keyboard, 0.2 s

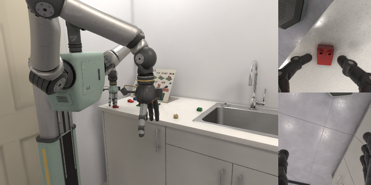R 19 270 693, 0 100 0, 27 0 96, 126, tips 0 -75 145, 23 74 147, 0 74 147, -23 74 147. L -212 430 1581, 1 100 -3, 1 3 100, 44, tips 0 32 145, 23 -102 130, 0 -30 147, -23 -98 134. Base. Camera 468, -1 22 98, 100 3 0

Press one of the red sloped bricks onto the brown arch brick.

R> a1 L> a1 f9 x10 thumb 0 -2 0 middle 0 2 0
